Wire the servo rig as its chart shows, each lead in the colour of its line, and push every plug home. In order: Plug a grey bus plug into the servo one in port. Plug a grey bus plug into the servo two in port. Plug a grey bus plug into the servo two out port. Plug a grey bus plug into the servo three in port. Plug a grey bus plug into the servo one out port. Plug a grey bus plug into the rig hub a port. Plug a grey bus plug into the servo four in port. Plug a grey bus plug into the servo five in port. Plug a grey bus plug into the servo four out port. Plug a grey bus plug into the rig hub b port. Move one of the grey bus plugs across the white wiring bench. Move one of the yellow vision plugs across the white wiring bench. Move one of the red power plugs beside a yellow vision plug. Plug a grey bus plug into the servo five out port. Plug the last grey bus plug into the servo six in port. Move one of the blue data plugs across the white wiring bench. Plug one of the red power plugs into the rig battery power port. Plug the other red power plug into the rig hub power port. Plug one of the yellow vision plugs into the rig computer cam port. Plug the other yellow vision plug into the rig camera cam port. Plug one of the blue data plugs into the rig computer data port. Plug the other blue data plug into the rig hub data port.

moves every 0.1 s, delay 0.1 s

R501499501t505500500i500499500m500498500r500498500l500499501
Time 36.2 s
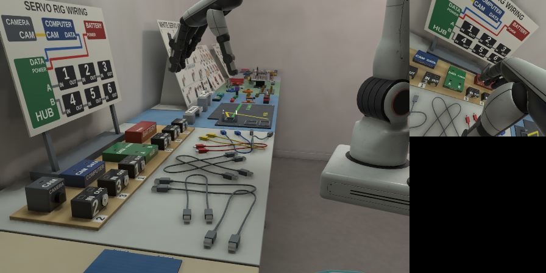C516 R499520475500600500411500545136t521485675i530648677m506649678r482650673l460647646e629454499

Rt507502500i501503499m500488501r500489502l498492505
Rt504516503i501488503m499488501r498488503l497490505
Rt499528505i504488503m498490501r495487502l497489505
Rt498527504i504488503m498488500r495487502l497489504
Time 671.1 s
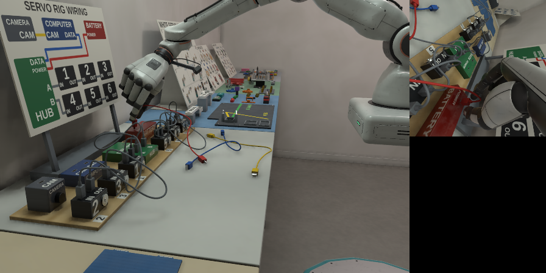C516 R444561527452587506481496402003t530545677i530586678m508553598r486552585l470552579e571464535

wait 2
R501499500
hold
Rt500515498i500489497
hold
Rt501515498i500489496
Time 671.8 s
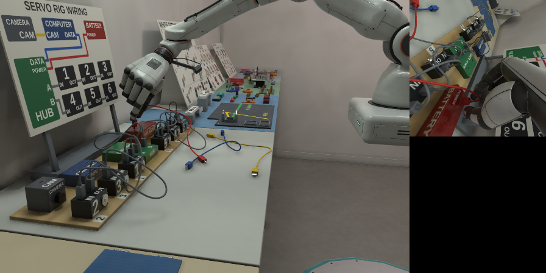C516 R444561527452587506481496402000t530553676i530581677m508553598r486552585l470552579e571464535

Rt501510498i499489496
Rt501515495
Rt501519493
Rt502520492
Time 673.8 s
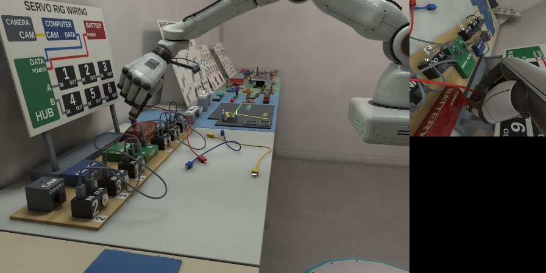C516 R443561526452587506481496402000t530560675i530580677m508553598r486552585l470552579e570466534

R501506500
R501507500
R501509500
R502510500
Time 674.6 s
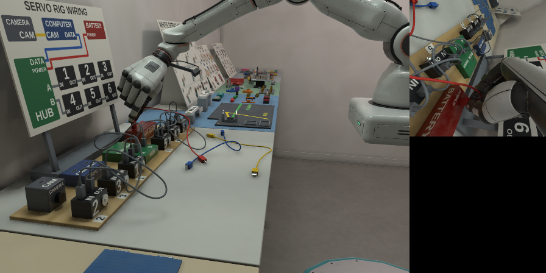C516 R443563526451587506481496402000t530559676i530580677m508553598r486552585l470552579e569467534

Rt502512496
Rt502516495
Rt503519493
hold
R502505500
R502502500
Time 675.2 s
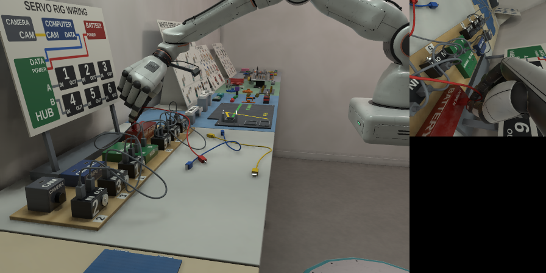C516 R443563526452587506481496402000t530559676i530580677m508553598r486552585l470552579e569466534

hold
hold
Rt503488501i500505500
Rt507490500i499505500
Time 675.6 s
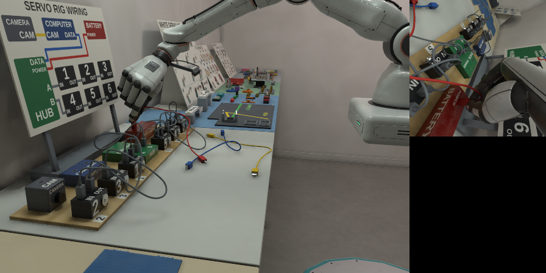C516 R443563526452587506481496402000t530558676i530580677m508553598r486552585l470552579e569466534

Rt511491499i498505500
Rt510488500i499505500
Rt499494501i500505500
Rt492498501i501505500
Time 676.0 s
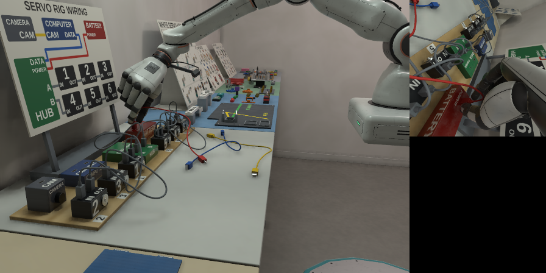C516 R443564526452587506481496402005t540544676i529587677m508553598r486552585l470552579e569466534

Rt490502501i501501501
Ri501499501
Ri500498501
Rt499500500
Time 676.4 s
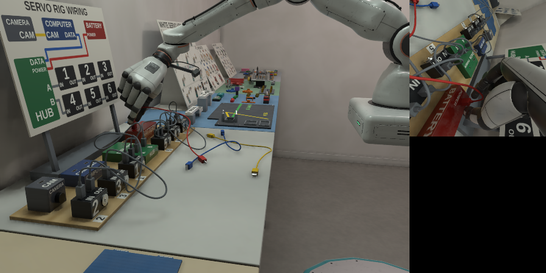C516 R443564526452587506481496402004t531545677i530588678m508553598r486552585l470552579e569466534

Rt499500500
hold
R501496500
R503484500
R505471499
R508460498
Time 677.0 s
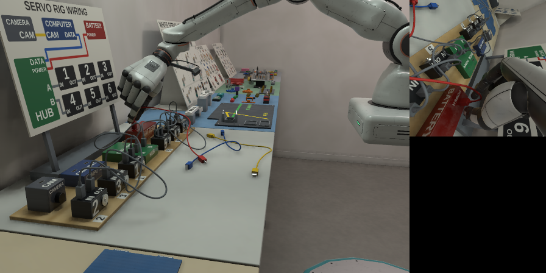C516 R444560526452587506481496402004t530545677i530588678m508553598r486552585l470552579e571463534

R511457496
R518463493499501500500
R525475488499502501500
R533486482500502503500
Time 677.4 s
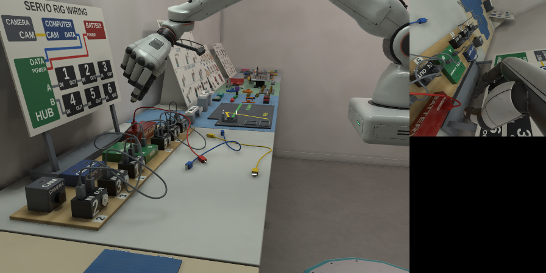C516 R450544523451587506479495402004t530545677i530588678m508553598r486552585l470552579e580449531

R541491476501502504500
R546493474503503504500
R546494474503503504500
R543498474501503505500
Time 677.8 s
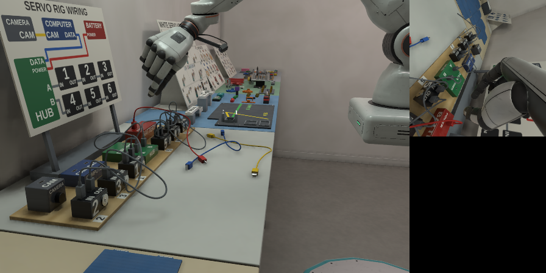C516 R467540513445583511475496403004t530545677i530588678m508553598r486552585l470552579e598432524

R537503476499504506500
R529508479496506507500
R522510482495507507500
R520511483497507507500
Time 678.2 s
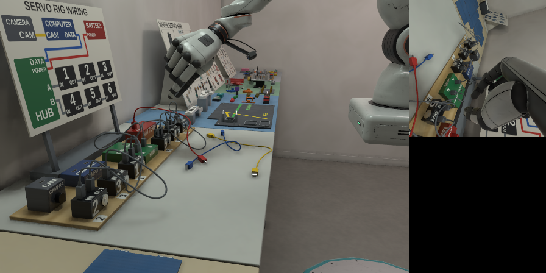C516 R481541503438577513468490406004t530545677i530588678m508553598r486552585l470552579e609426520

R519510483499507507500
R519510482501507506500
R517509481503507505500
R517510481505506503500
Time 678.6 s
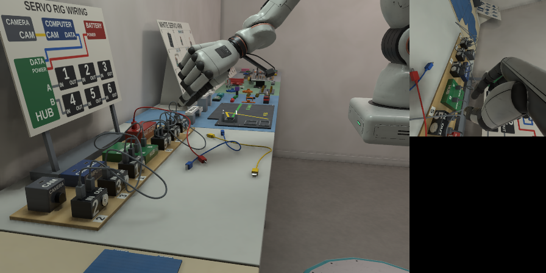C516 R488545497433572518460485410004t530545677i530588678m508553598r486552585l470552579e612425517

R518510481507506502500
R517509481508506502500
R517511480508506501500
R516514481507506501500
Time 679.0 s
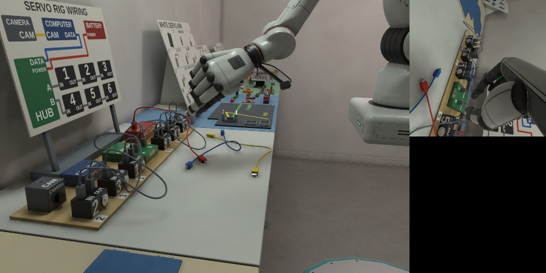C516 R496550488433566533451493413004t530545677i530588678m508553598r486552585l470552579e614424509

R513519484505508502500
R510524487503511504500
R508528488504512505500
R507528488507512506500
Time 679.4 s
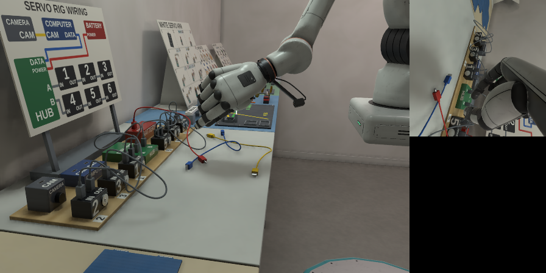C516 R501559482436561547439497421004t530545677i530588678m508553598r486552585l470552579e607429499

R507523490507510505500
R505516493506507504500
R503508497504503502500
R502503499502501501500
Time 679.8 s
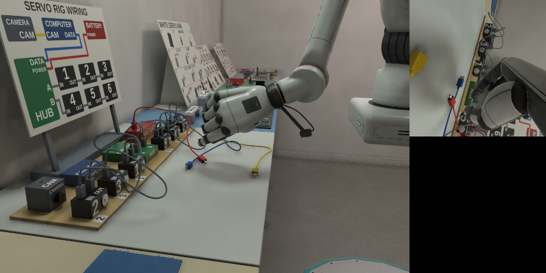C516 R504568479440552560429500429004t530545677i530588678m508553598r486552585l470552579e600436488

hold
hold
R497507504
R495515507500501500500
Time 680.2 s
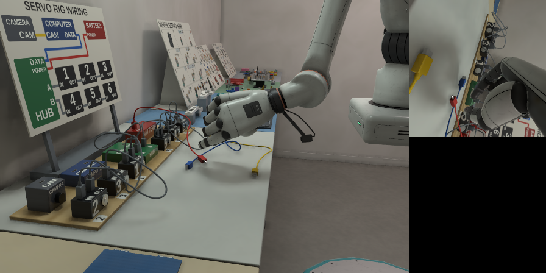C516 R504569479439551561429500430004t530545677i530588678m508553598r486552585l470552579e599437487

R494520508
R494521506500501500500
R497518504
R500512502
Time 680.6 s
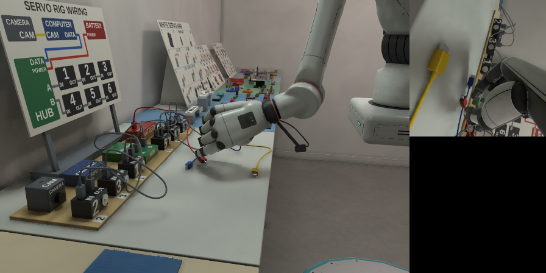C516 R501578482441551562428501431004t530545677i530588678m508553598r486552585l470552579e592444485

R502506501
hold
R501499501
Rt501500500
hold
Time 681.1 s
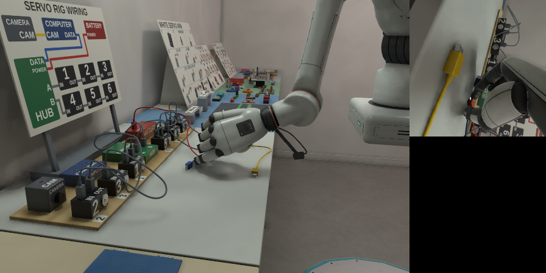C516 R501580482441551562428500431004t530545677i530588678m508553598r486552585l470552579e591445484

R501500501t500501500
R501501501t501500500
R501502501
R501499501t501500500
Ri501500500
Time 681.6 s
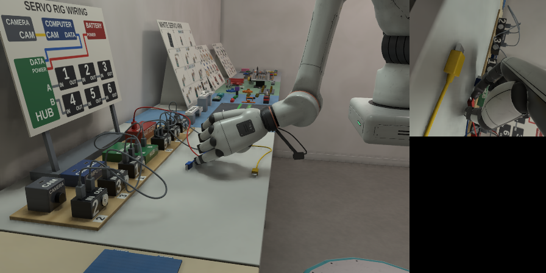C516 R501581482441551562428500431003t529546677i529588678m508553598r486552585l470552579e591445484

hold
Rt501501500
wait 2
Rt500505500i500498500
Rt500511497i501495499
hold
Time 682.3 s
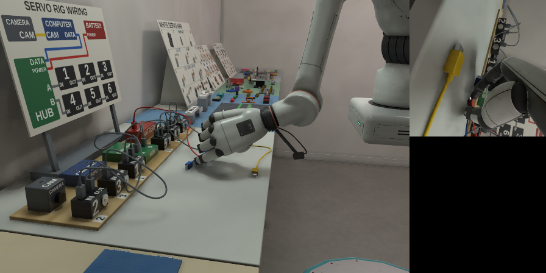C516 R501580482441551562428500431000t529548677i530587678m508553598r486552585l470552579e591445484

hold
hold
Rt501504499
hold
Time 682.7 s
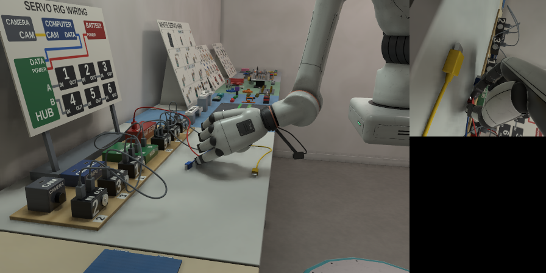C516 R501580482441551562428500431000t529553676i531586678m508553598r486552585l470552579e591445484

hold
hold
R501499501
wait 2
Rt500502501i499498500
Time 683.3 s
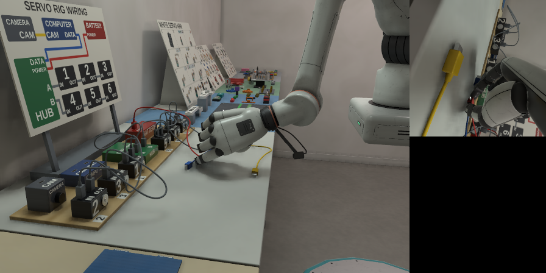C516 R501580482441551562428500431000t529552676i531586678m508553598r486552585l470552579e591445484

Rt502511497i499495499
Rt502511496
hold
Rt501508497i500494498
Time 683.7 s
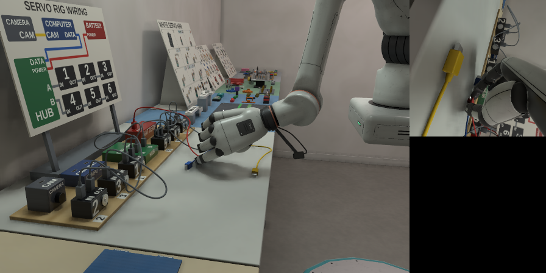C516 R501580482441551562428500431000t530554676i531587678m508553598r486552585l470552579e591445484

hold
hold
hold
hold
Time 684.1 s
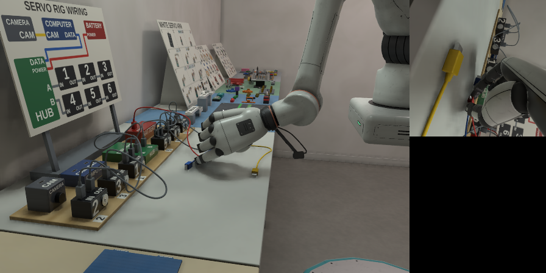C516 R501580482441551562428500431000t530554675i531587678m508553598r486552585l470552579e591445485

R501500501496500505500
R502501502492500508500
R502501502494500506500
hold
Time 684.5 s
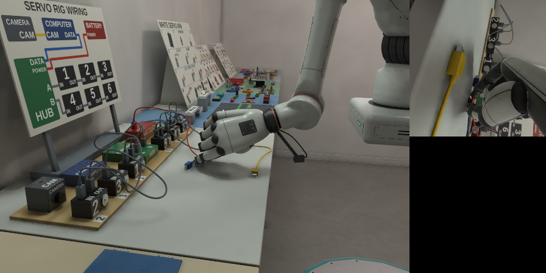C516 R501580482437552558428490431000t529555675i531587678m508553598r486552585l470552579e589447484

Rt504507498
R501500501t505507498
Rt506507498
hold
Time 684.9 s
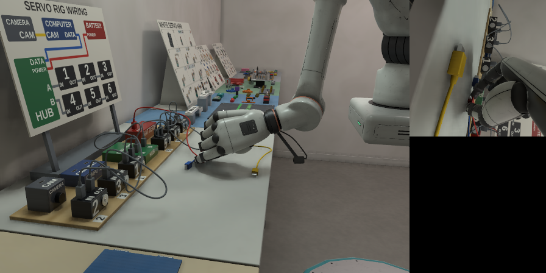C516 R501580482437551558428489431000t529555675i531587678m508553598r486552585l470552579e589447484

R501498501
R501487501t506507498
R501475503499499499500
R501469509499496497500t501507497
